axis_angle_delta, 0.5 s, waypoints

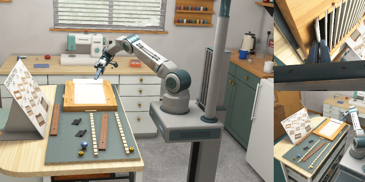R 453 -470 68, 43 63 -64, 2 71 71, 4. Base. Camera 624 1550 708, -21 -92 -33, -98 20 6

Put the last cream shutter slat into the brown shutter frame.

gripper: 1.9
base: 0.0 0.0 0.0
